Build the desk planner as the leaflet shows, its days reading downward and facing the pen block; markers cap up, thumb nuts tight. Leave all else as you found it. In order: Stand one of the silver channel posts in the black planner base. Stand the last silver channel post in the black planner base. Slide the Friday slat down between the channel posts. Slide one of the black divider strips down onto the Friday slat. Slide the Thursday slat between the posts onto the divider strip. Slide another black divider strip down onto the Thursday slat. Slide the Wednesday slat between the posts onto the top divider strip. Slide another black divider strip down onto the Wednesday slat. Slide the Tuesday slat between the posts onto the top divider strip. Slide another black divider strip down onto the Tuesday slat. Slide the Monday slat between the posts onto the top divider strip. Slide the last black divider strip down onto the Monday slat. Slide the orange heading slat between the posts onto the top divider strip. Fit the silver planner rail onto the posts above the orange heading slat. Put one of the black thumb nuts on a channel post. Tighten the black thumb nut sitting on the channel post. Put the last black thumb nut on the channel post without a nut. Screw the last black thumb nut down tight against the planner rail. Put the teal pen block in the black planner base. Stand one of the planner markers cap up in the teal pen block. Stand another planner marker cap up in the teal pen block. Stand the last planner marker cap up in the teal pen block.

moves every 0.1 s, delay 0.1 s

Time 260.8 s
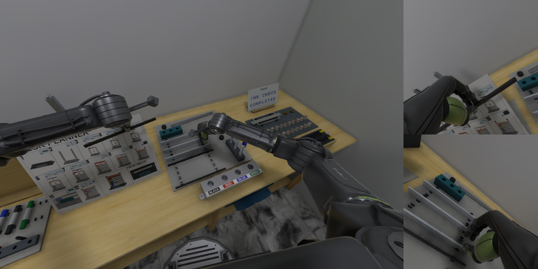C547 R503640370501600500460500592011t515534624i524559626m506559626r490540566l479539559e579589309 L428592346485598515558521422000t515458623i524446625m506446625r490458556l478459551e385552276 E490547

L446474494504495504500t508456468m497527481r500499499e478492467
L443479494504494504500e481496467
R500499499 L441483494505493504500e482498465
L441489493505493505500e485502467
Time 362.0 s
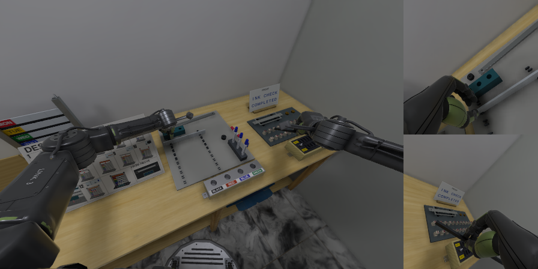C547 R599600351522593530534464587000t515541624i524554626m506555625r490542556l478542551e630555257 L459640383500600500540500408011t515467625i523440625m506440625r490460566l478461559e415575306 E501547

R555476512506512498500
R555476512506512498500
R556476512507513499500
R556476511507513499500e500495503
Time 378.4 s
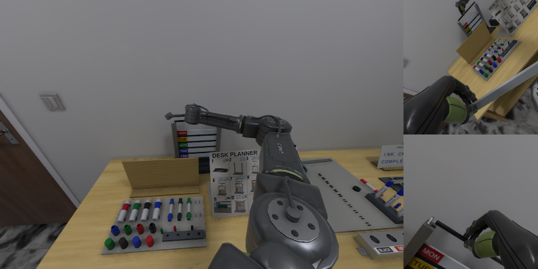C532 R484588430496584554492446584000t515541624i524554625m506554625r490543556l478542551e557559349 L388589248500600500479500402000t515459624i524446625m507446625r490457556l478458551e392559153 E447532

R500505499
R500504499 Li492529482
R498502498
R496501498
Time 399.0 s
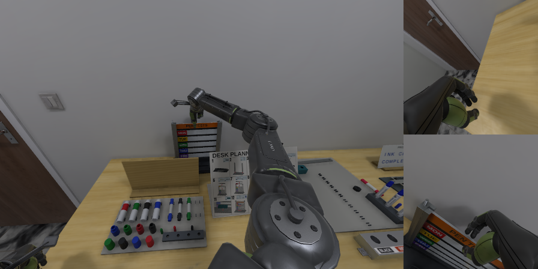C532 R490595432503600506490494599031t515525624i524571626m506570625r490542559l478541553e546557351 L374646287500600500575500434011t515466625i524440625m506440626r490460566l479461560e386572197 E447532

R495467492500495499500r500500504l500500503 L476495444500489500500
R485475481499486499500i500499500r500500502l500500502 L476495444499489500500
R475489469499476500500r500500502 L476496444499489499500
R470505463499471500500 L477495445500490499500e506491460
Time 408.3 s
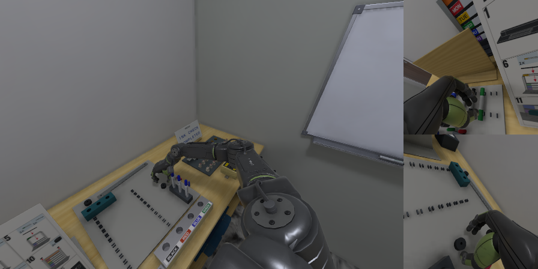C532 R448655382501600500400501508043t515518624i524575625m506576625r490540566l479539559e535581350 L334638196500600500600500492011t515466625i524440625m506440626r490460566l479461560e402562137 E447532

R501517500
R501512500
R501509499
R500504499
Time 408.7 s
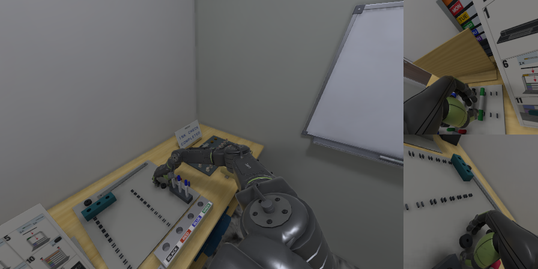C532 R448662383502600500400502509043t515518624i524575625m506576625r490540566l479539559e533585349 L334638196500600500600500492011t515466625i524440625m506440626r490460566l479461560e402562137 E447532

hold
hold
R502499500t500512500i500488500m500489500
R502498500
Rt500511500i500492500m500489500
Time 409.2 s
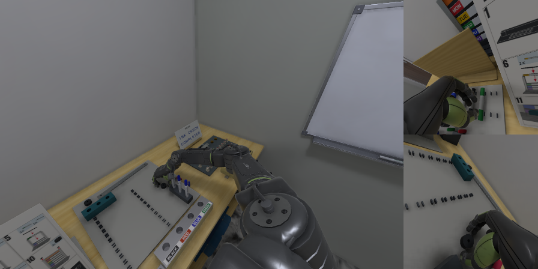C532 R448663383501600500400501509038t515520624i524573626m506573625r490540566l479539559e532586348 L334638196500600500600500492011t515466625i524440625m506440626r490460566l479461560e402562137 E447532

Rt501498500m500495500
Rt501505499i499495499m500499499r500500499
Rt502512497i499492498m500497498r500500497l500500497
Rt501515496i499492498
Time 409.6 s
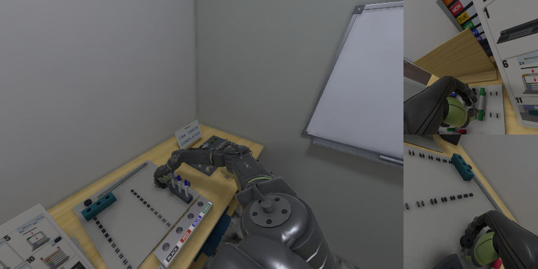C532 R449663383502600500400502509025t515525624i524566626m506564625r490540566l479539559e532586348 L334638196500600500600500492011t515466625i524440625m506440626r490460566l479461560e402562137 E447532

Rt501515496i499491497m500495498r500500497l501500497 Lt500505501i500493502m500503497
Rr500500497l501501498 Lt499518503i498478504m499513485
Rt502513497i498490497l501501498 Lt499534501i496465501m499518467
Rr500500497l500500498 Lt500538497i493464496m500512458
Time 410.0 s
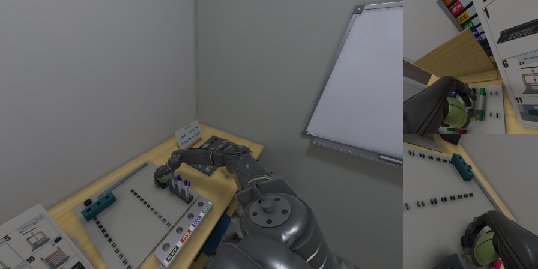C532 R449663383502600500400502509022t514528624i524565625m506564625r490540562l479540556e532586348 L334638196500600500600500492019t515472626i524431628m506446620r490460566l479461560e402562137 E447532

Ri498491498l500500498 Lt501528496i494476495m501502466
Rr500501497l500500498 Li495488497
hold
Rm500495499r500501498l500501498
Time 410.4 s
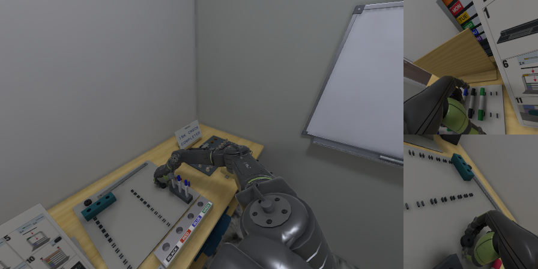C532 R448663383502600500400502509022t514527624i524565626m506564624r490540559l479540553e532586348 L334638196500600500600500492070t515511624i516395624m506457575r490460566l479461560e402562137 E447532

R501498499 L501497500t500491501i500505501
R501494499 L501491500t500489501i500512501
R501488500r500501499 L501484500t500487500i500512500
R501479500 L501474499t500490496
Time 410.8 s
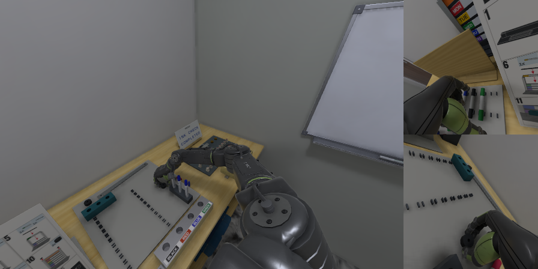C532 R449662383502600500400502509022t514527624i524565626m506564625r490541557l478541551e533585349 L334637196500600500600500492060t516504624i515402626m506456574r490460566l479461560e403562136 E447532

R501472501 L501464499t500489489i500509488
R503466508 L501454500t500488483i500512482
R506462518500501500500e502483505 L501448500t501490486i501510484
R511466533499502500500e496486504 L501445500t500489492i501510493
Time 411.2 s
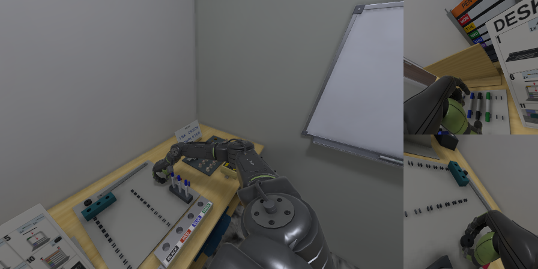C532 R449651384501600501400501509022t514527624i524565626m506564625r490542556l478541551e536581350 L334622196500600500600500492036t516489614i515419615m506456574r490460566l479461560e405559134 E447532

R516471542499503500500e493490502 L501447500t500496499i500502501r500500499
R527472532500504500500 L501452500t501485496i502513495m500500498r500500498l500500498
R536470515500504500500 L501460500t500497499i500503499m500500501r499500500l501500500
R539473498500504500500t503514496r499501499 L502470500t500500499i501504499m500500501r500500501l500500501
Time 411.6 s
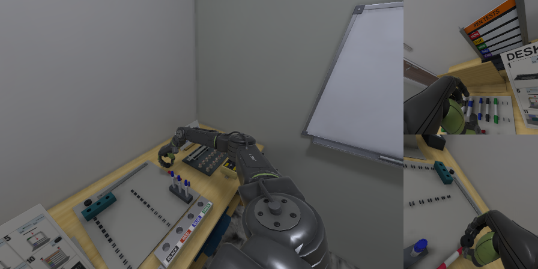C532 R456638398501600500401502513022t514527624i524565626m506564625r490542556l478541551e537575351 L334600196500600500600500492020t516478607i517428608m506456574r490460565l479461559e406556132 E447532

R535478486500503500500 L501479499t501494498i502509497m500500499r500500499l500500499
R526486484500502500500t503515496i499490497m500495498 L500490499t500502501i499498501m501500500r500500501l500500501
R517490489500502500500t502516496i498489497m500494498 L500497499i499495502m500500501
R508495495t502514496i498490497m500495498 Lm500500501r500500501l500500501
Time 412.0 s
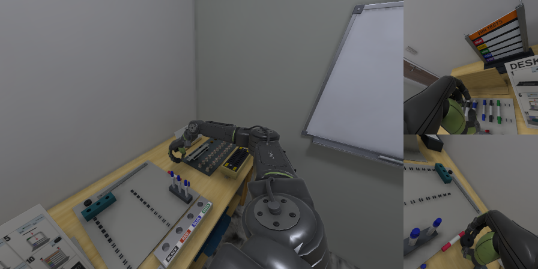C532 R470628396501600500402501518022t515528624i524565626m506564625r490543556l478541551e553569349 L333591196500600500600500492010t517472605i518436605m506456573r490460565l479461559e404555133 E447532

hold
hold
R501499499
L501499499
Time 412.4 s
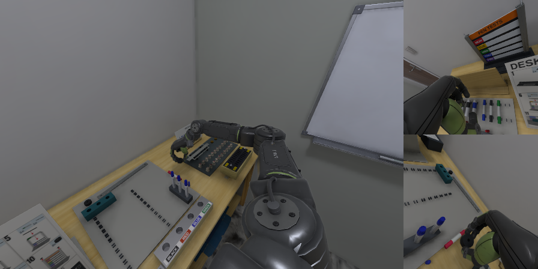C532 R472627394501600500402501519022t515527624i524565626m506564625r490543556l478541551e555568349 L333591196500600500600500492019t517477606i517429608m506456574r490460566l478461560e405555133 E447532

hold
B500498496
B500491485
B499481469
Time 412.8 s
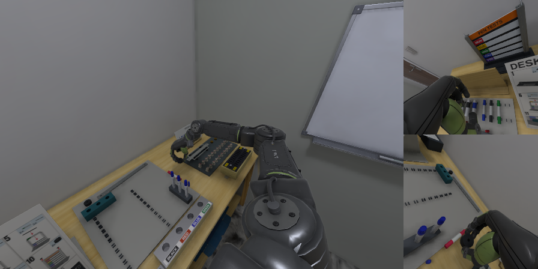C532 R472627394502600500402502519022t515527624i524565626m506564625r490543556l478541551e556568349 L333591196500600500600500492019t517477606i517429608m506456574r490460566l478461560e405555134 E447532

Rt501514496 B498472454
B497466443
B497461435
B496458431
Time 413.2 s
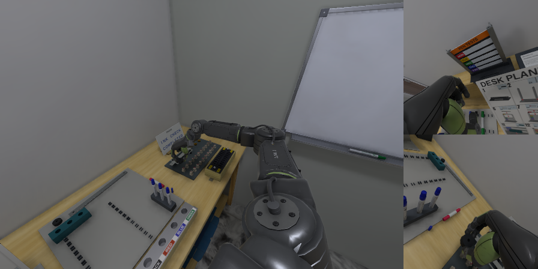C532 R473627395502600500402502519022t515527624i524565626m506564625r490543556l478541551e557568349 L334591197500600500600500492019t517477606i517429608m506456574r490460566l478461560e406555134 E447532

B496459431
B496463437
B497467445
B498474456
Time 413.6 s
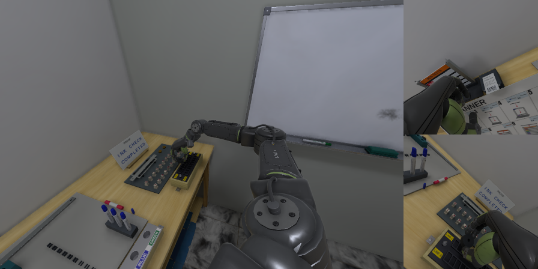C532 R472627394501600500402501519022t514527624i524565626m506564625r490543556l478541551e555567347 L334591195500600499600500492019t517477606i517429608m506456574r490460566l478461560e405555132 E447532

B499483470
B500492485
B502495491
B507491482
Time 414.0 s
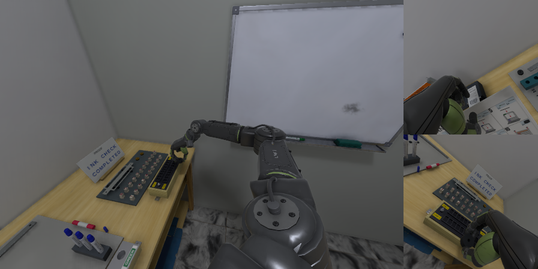C532 R471627393501600500402501519022t514527624i524565626m506564625r490543556l478541551e554567347 L333590195500600499600500492019t517477606i517429608m506456574r490460566l478461560e404555132 E447532

B512483465
B516475450
B519469440
B521465433
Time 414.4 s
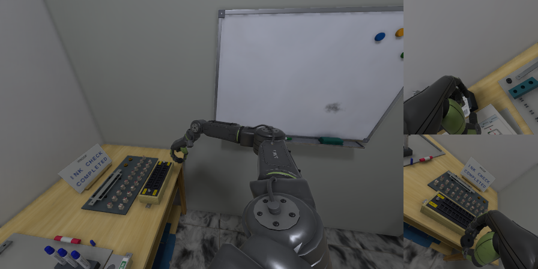C531 R472626395502600500402502519022t514527624i524565626m506564625r490543556l478541551e556568351 L334592197500600500600500492019t517477606i517429608m506456574r490460566l478461560e405555136 E447532

B522464431
B521466434
B518469440
B515475451
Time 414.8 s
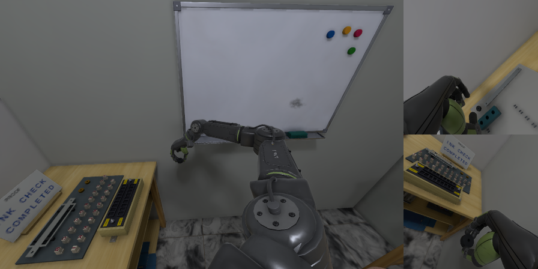C532 R472628394502600500402502519022t514527624i524565626m506564625r490543556l478541551e556568348 L334591195500600499600500492019t517477606i517429608m506456574r490460566l478461560e405555132 E447532

B511482464
B506490479
hold
hold
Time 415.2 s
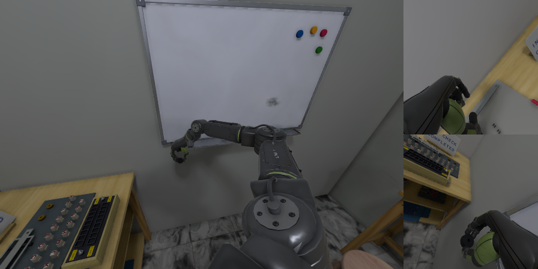C532 R472628393501600499402501519022t514527624i524565626m506564625r490543556l478541551e556567347 L334590195500600499600500492019t517477606i517429608m506456574r490460566l478461560e405555131 E447532

hold
hold
hold
hold
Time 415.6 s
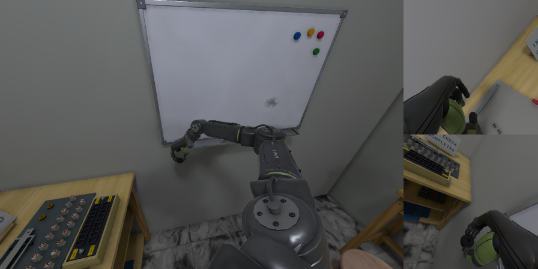C532 R472627395501600500402501519022t514527624i524565626m506564625r490543556l478541551e556568350 L333591196500600500600500492019t517477606i517429608m506456574r490460566l478461560e405555134 E447532

hold
hold
hold
hold
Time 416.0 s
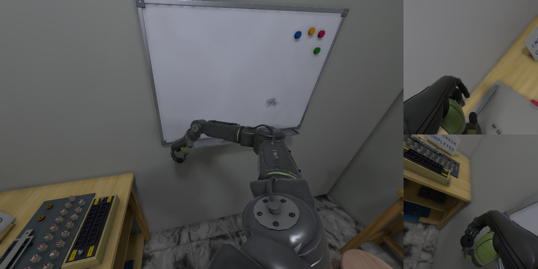C532 R472627394501600500402501519022t514527624i524565626m506564625r490543556l478541551e555568348 L333591196500600500600500492019t517477606i517429608m506456574r490460566l478461560e405555133 E447532

E504500
E519503
E543506
E572510
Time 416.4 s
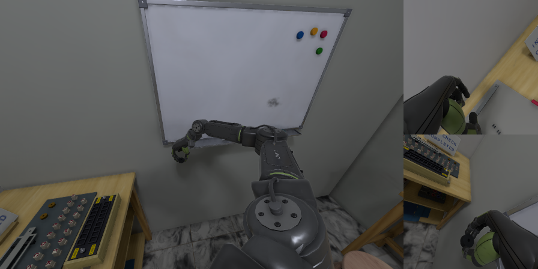C532 R476627395502600500402502521022t514527624i524565626m506564625r490543556l478541551e558568347 L333591200500600500599500490019t517477606i517429608m506456574r490460566l478461560e403555136 E448532

E600513
E625517
E644520
E659522
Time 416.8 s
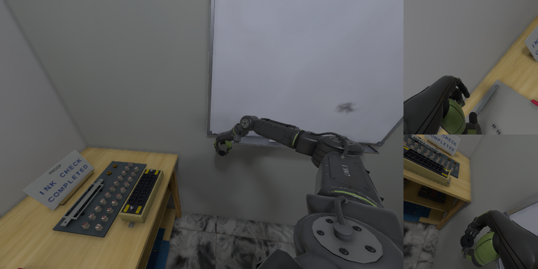C535 R540626392501600499417501556022t514527624i524565626m506564625r490543556l478541551e598566318 L334590264500600500589500454019t517477606i517429608m506456574r490460566l478461560e375554179 E470535

E667523
E669523
E664522
E653521
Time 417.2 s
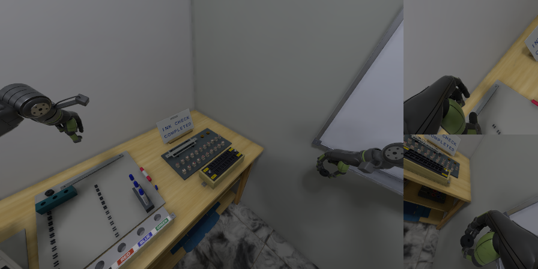C540 R637624327501600499474502597022t514527624i524565626m506564625r490543556l478541551e633564232 L398588365500600500537500407019t517477606i517429608m506456574r490460566l478461560e373552273 E511540

E636518
E614515
E587512
E557508
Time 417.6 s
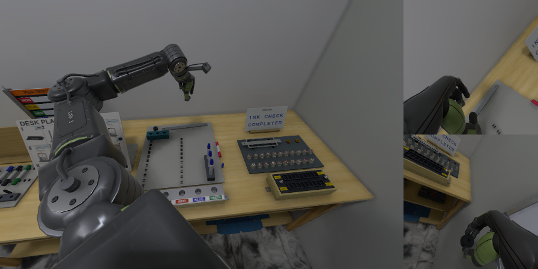C545 R669622230500600499535502594022t514527624i524565626m506564625r490543556l478541551e610563155 L496586400500600500476500403019t517477606i517429608m506456574r490460566l478461560e423550340 E547545

hold
hold
hold
hold
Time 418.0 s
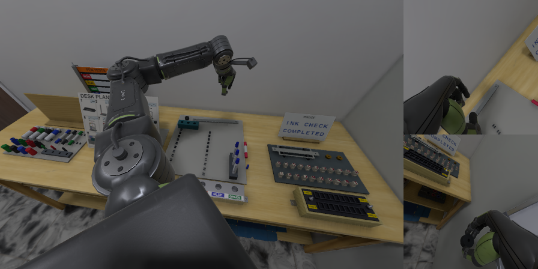C547 R666622197499600499553502585022t514527624i524565626m506564625r490543556l478541551e593562136 L529585398500600500457500410019t517477606i517429608m506456574r490460566l478461560e446550353 E558547

hold
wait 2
L498506503500499500500
L498515508500497500500
L496525515500495500500
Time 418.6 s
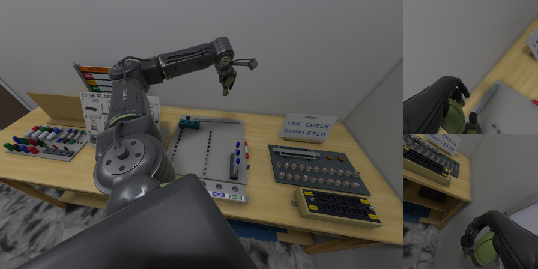C547 R665622197499600499553501585022t514527624i524565626m506564625r490543556l478541551e593562135 L530588399500600500458500409019t517477606i517429608m506456574r490460566l478461560e446550353 E558547

L496534520500494500500
L494543525500492500500
L494548528501491499500
L494550529501491499500
